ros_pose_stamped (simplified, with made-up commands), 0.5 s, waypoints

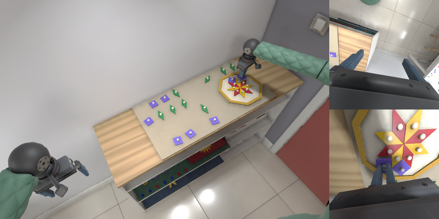R 781 -651 59, 0 0 -100, -10 99 0, 11. L 626 395 324, 0 0 -100, 0 100 0, 110. Base. Camera 264 186 990, 51 -26 -82, -55 -83 -8
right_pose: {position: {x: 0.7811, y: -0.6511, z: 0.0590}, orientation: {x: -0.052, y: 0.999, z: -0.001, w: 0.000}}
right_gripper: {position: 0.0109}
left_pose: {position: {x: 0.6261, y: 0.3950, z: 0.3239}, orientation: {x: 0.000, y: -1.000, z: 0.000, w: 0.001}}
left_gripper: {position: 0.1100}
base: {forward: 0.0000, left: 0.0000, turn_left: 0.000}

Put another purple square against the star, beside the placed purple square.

right_pose: {position: {x: 0.7807, y: -0.6506, z: 0.0431}, orientation: {x: -0.053, y: 0.998, z: -0.016, w: 0.014}}
right_gripper: {position: 0.0000}
